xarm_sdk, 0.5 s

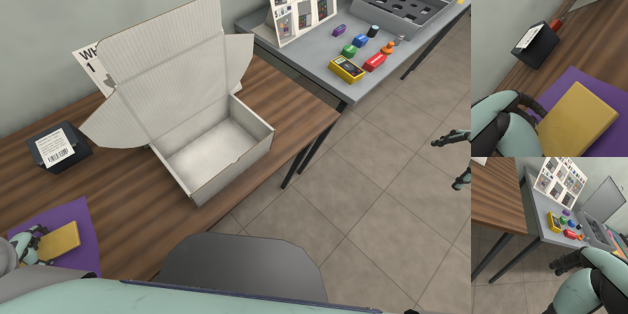R 355 -406 190, 0 0 -100, 100 0 0, 81, tips 13 -10 103, 18 89 104, 3 90 105. L 121 481 25, 1 1 -100, -82 -57 -1, 43, tips 13 -3 101, 12 -78 100, 5 -38 52. Base. Head 6 54. Camera 127 8 567, 47 6 -88, 10 -100 -1
right.set_servo_cartesian([354.6, -406.1, 189.9, -179.9, 0.0, 90.1])
right.set_gripper_position(850)
right.move_thumb(12.6, -10.3, 103.3)
right.move_index(17.8, 89.0, 104.3)
right.move_middle(3.4, 89.6, 105.3)
left.set_servo_cartesian([121.3, 481.2, 25.3, -179.2, 0.3, -55.0])
left.set_gripper_position(450)
left.move_thumb(12.9, -2.9, 101.3)
left.move_index(12.5, -78.4, 100.1)
left.move_middle(5.1, -37.8, 52.5)
base.move(0.0, 0.0, 0.0)
head.move(5.6, 54.4)

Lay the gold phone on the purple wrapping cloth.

right.set_servo_cartesian([354.5, -406.3, 189.9, -179.8, 0.0, 90.1])
left.set_servo_cartesian([122.4, 482.6, 22.4, -179.3, 0.3, -55.0])
left.set_gripper_position(291)
left.move_thumb(13.1, -9.2, 101.1)
left.move_index(13.0, -67.9, 100.4)
left.move_middle(5.1, -37.9, 52.4)
base.move(-0.1, -0.1, 0.0)
